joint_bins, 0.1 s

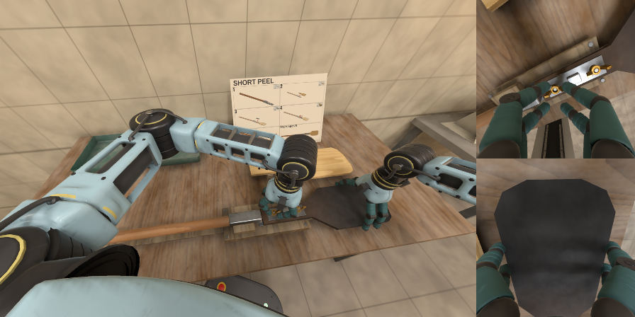R joints 105 58 -120 104 -86 71 18, 468 -279 861, 0 0 -100, -91 -42 0, 112, tips 18 -77 124, 19 76 125, -19 76 125, -19 -77 124. L joints 84 15 -87 110 -95 93 2, 348 -26 913, 0 0 -100, -4 -100 0, 16, tips 18 17 131, 19 -16 131, -19 -16 131, -19 15 131. Torso joints 660. Base. Head 17 49. Camera 128 22 1358, 63 20 -75, 30 -96 0

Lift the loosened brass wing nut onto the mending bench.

128 128 128 128 128 128 128 255 128 128 128 128 128 128 128 128 128 128 128 128 129 127 127 127 129 127 84 38 128 128 128 128 128 128 128 128 128 128 128 128 128 128 128 128 128 128
